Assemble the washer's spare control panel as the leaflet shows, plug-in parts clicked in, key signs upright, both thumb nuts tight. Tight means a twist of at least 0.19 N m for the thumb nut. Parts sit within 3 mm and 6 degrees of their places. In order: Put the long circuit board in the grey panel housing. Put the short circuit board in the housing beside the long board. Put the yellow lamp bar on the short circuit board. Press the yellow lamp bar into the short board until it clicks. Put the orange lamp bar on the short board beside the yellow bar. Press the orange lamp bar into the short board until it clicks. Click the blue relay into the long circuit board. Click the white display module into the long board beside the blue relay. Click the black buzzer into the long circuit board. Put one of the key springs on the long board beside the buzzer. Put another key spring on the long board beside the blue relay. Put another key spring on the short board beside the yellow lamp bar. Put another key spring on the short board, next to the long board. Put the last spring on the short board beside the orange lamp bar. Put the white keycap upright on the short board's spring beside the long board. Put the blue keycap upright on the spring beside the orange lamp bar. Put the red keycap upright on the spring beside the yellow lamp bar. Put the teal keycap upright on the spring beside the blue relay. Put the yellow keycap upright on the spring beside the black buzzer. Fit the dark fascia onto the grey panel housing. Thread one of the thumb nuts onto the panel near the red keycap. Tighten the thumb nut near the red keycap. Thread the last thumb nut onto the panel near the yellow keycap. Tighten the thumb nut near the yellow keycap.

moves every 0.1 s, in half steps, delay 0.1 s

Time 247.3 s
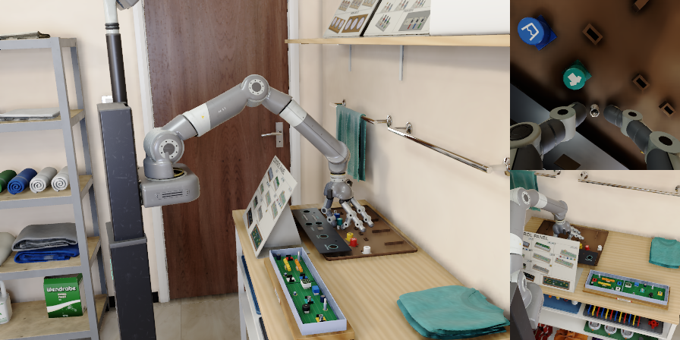C514 R576677707501600499575498433020t500478676i530624657m500521678r470625657e498546714

Rt500505500m500494500
hold
Rt500505500m500494500
Rt500505500m500494500
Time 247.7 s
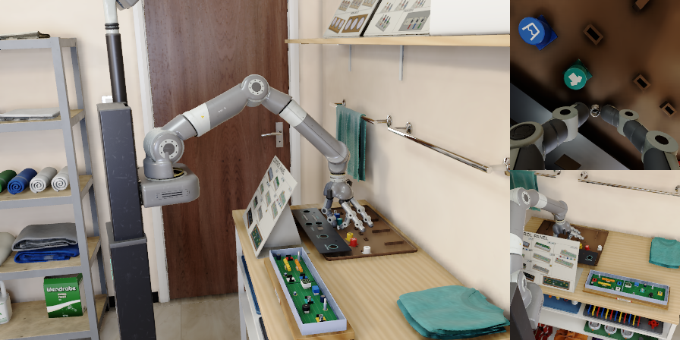C514 R576677708502600499575498433012t500481676i530624657m500516679r470625657e498546713

Rt500502500m500497500
Rt500503499i500499502m500495498r500498501
Rt500504498i500494505m500492496r500494505
Ri500493506r500493506
Rt500506498i500492507m500492497r500492506
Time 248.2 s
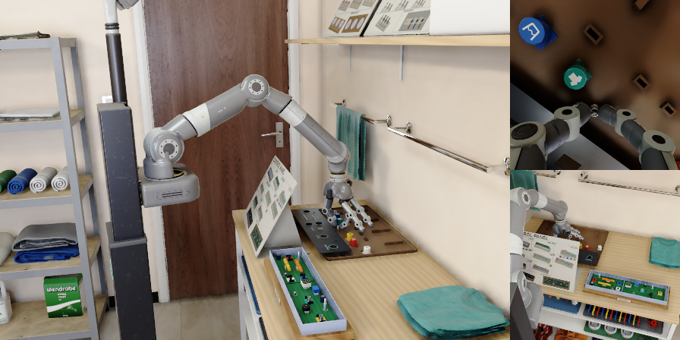C514 R576677708502600499575498433008t500482676i530623658m500514679r470622659e498546713

Ri500497502r500492506
Ri500498501r500492506
Rr500492505
Ri500495503r500493505
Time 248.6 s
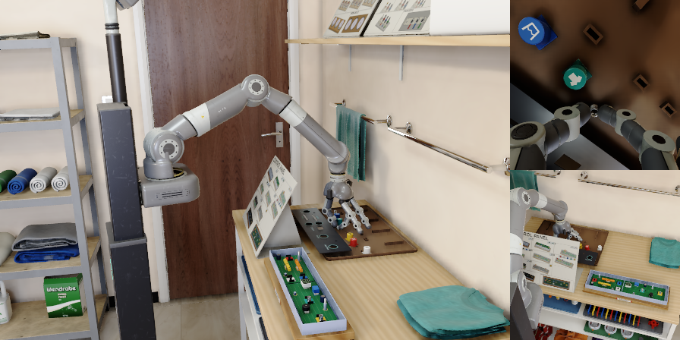C514 R576677707502600499575498433008t500483676i530613666m500514678r470612667e498546713

R500494500i500494504r500495503
R500480500i500494504r500496502
R500458491500498500500i500495503r500498501e487476500
R495438473500490500500r500498501
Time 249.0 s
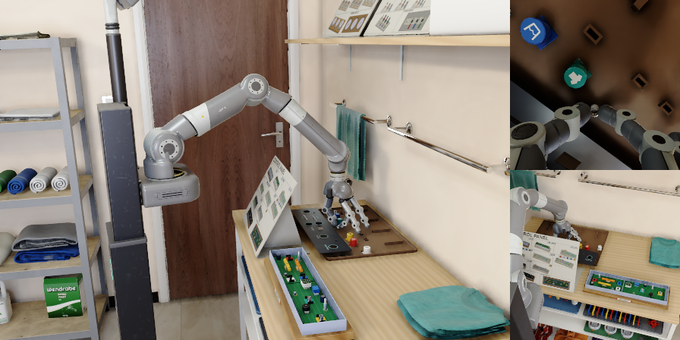C514 R576675707502600499575498434008t500483676i530608670m500514678r470605672e497544713

R486444443499476502500
R480468405499462502500i500498501
R477488382501454503500
R474492378502452501500
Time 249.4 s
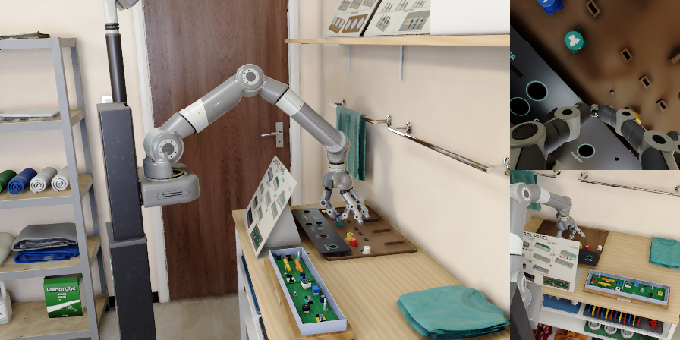C514 R573664695502600499585498448008t500483676i530604672m500514678r470603672e495535706

R474492378500450500500
R473490380499450502500
R473492380499452502500
R472494377499452502500
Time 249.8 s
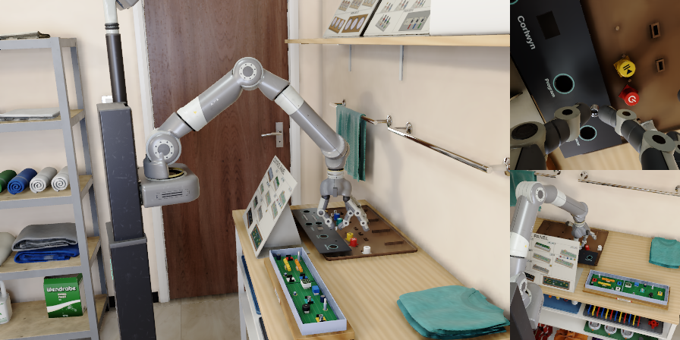C514 R568662668502600500599498484008t500483676i530603672m500514678r470603672e495528687

R471490379499452502500
R466490381499450502500
R460492385500450500500
R452492388500448500500
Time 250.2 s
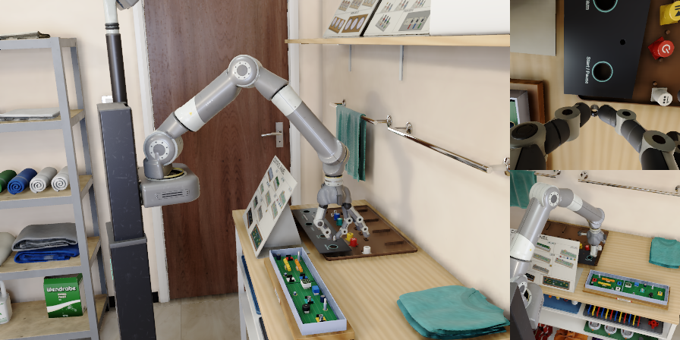C514 R561661641501600500597499523008t500483676i530603672m500514678r470603672e492525668

R435492402500452500500
R413492430500458500500
R401494472499470502500
R401496519499486502500
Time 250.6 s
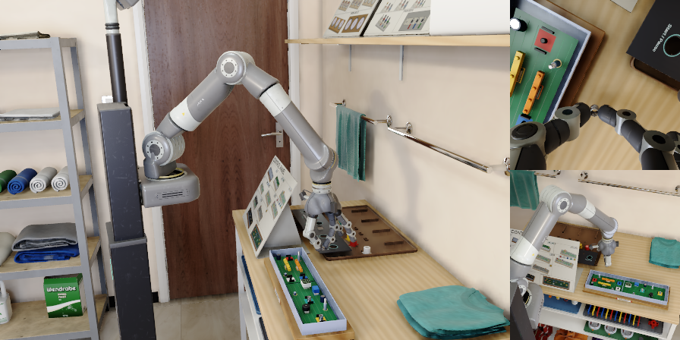C514 R546659620501600501582499557008t500483676i530603672m500514678r470603672e484520652

R415502542
R430506543500500500500
R450510532
R470518517
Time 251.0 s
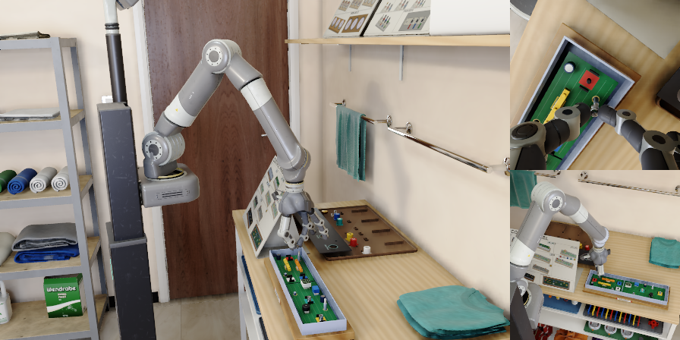C514 R527659626502600500578499562008t500483676i530603672m500514678r470603672e474511654

R487520509
R497514503
R500508500
hold
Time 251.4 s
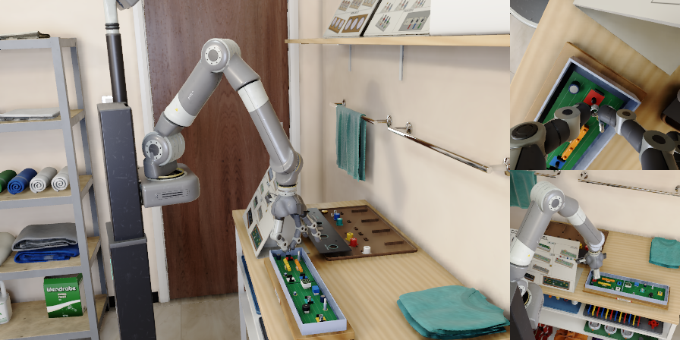C514 R523663628501600501579499562008t500483676i530603672m500514678r470603672e474511654

R500502500
hold
hold
hold
R498510499
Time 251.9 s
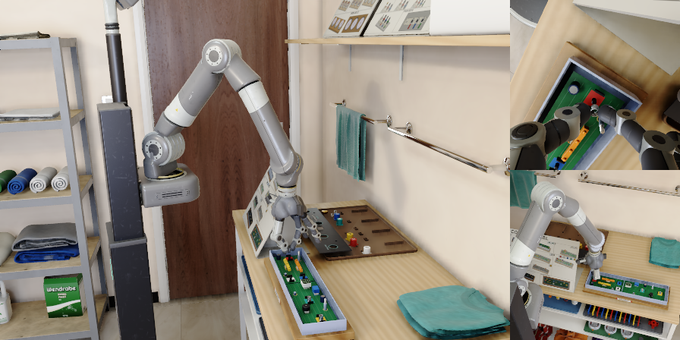C514 R523663628501600501579499562008t500483676i530603672m500514678r470603672e474512654

R498520499
R500522500
R502516501
R500512500
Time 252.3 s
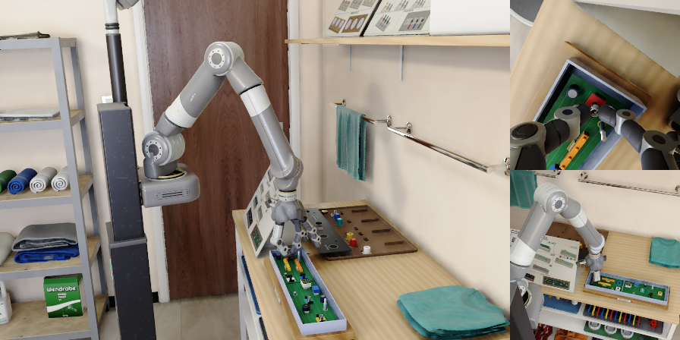C514 R523667628501600501579499562008t500483676i530603672m500514678r470603672e476513653

R500508500
hold
hold
hold
Rt500503499m500496499
